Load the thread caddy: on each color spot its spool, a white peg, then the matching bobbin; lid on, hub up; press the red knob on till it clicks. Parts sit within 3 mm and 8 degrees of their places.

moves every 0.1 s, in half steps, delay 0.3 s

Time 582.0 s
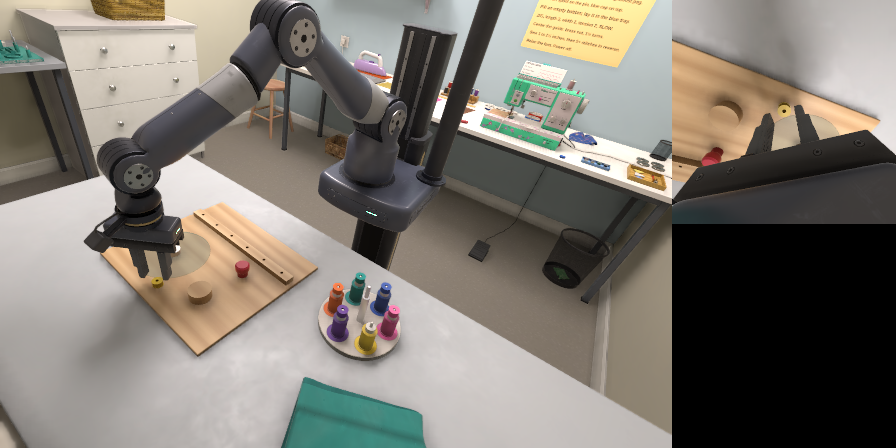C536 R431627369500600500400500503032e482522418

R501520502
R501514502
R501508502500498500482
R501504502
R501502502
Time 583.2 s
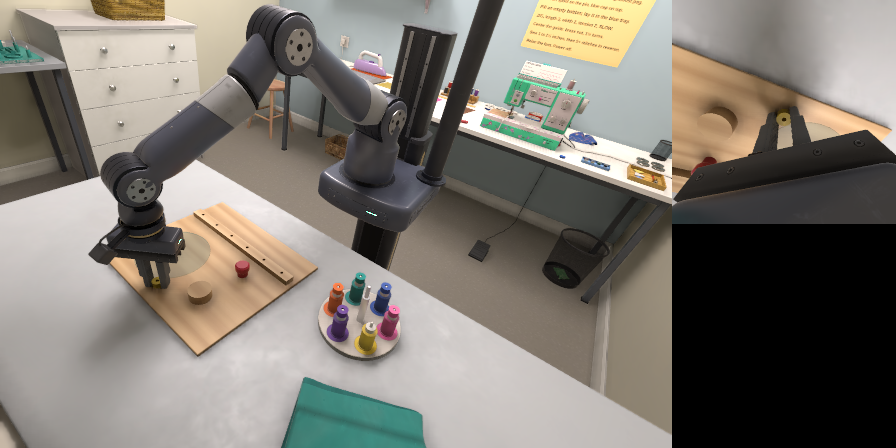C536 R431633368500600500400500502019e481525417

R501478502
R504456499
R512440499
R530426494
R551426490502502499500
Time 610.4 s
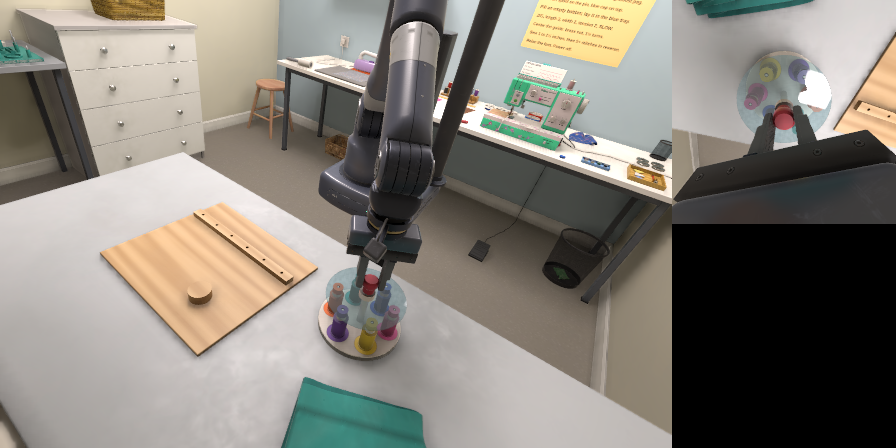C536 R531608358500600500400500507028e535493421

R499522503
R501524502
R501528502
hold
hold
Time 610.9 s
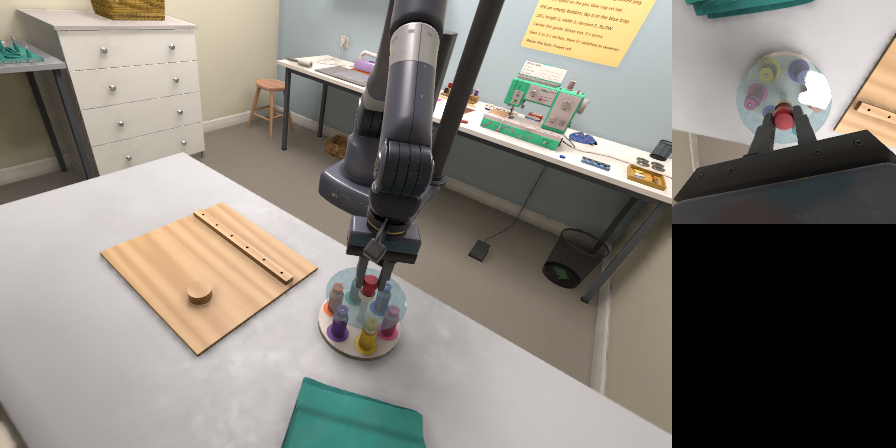C536 R531609358500600500400500507028e535494420

R499522503
R499514503
R499506503
R501500502
R501496502
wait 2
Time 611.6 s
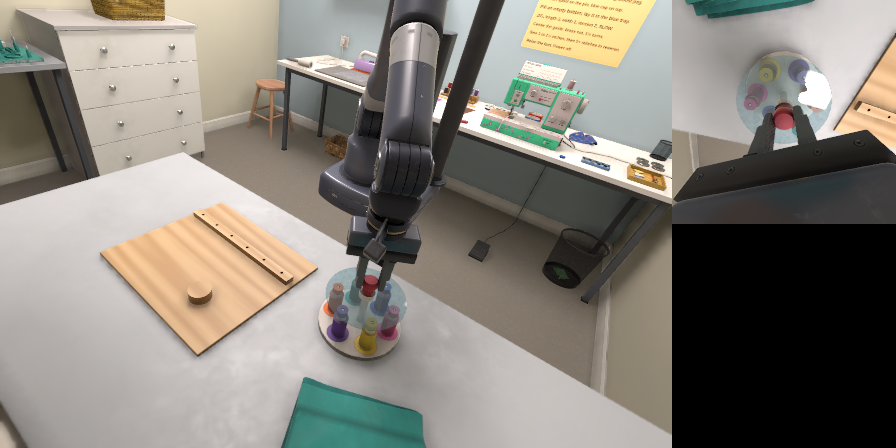C536 R531609358500600500400500507028e535494421

R499498503
hold
hold
hold
R499498503500500500514
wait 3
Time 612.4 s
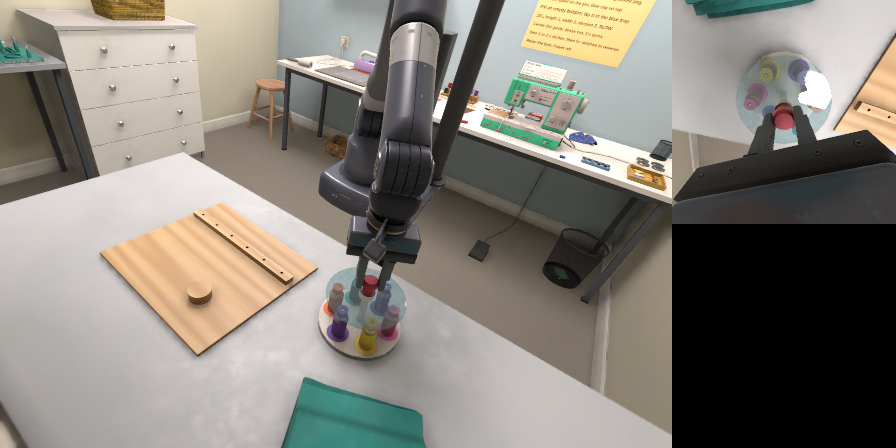C536 R531609358500600500400500507028e535493421

R498492501
R500476500
R499458503
R501446504
R499438513
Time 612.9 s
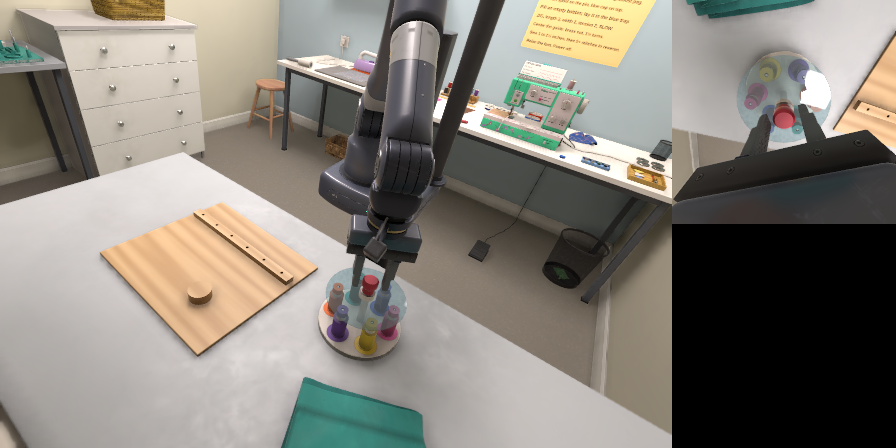C536 R531606358500600500400500507042e535493422

R500432529
R502438549
R504462567
R503486570
R504500560
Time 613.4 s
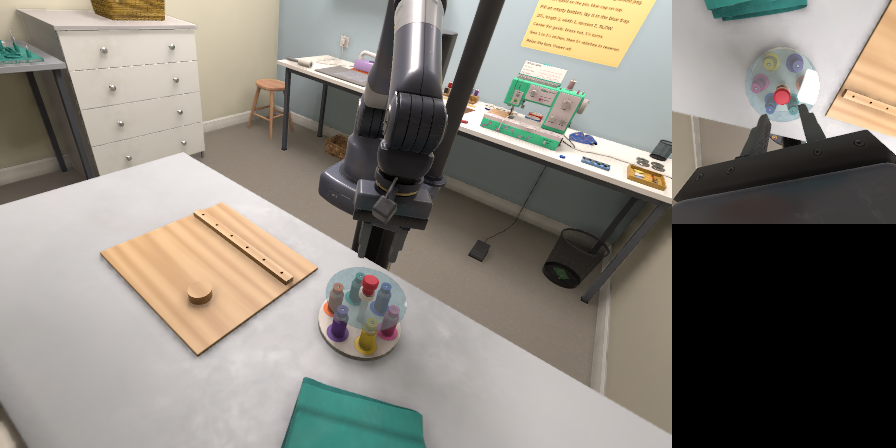C536 R532589365500600500400500507042e536486435

R504506545
R502510528
R500510514
hold
hold
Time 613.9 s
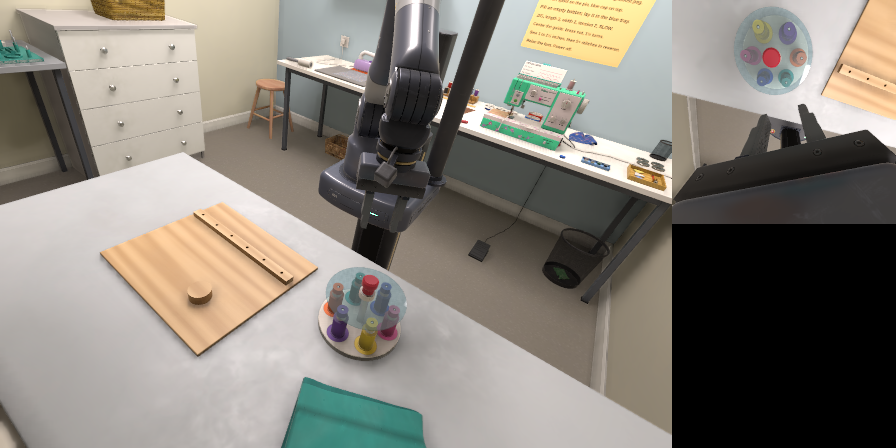C536 R533590378500600500400500507042e537481446

R498500501
hold
hold
hold
hold
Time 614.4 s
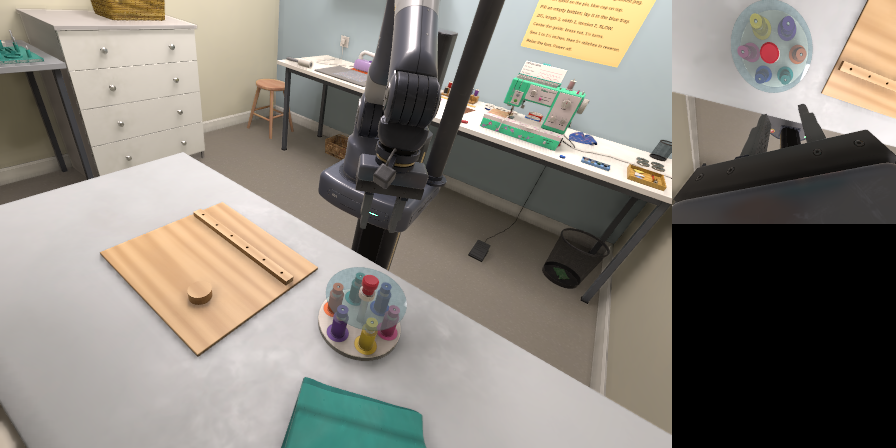C536 R533591378500600500400500507042e537481446

hold
hold
hold
hold
hold
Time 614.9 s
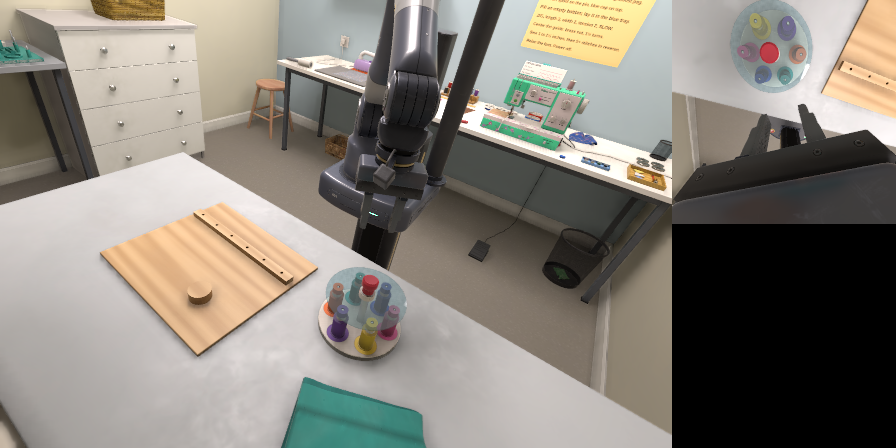C536 R533591378500600500400500507042e537481446

done
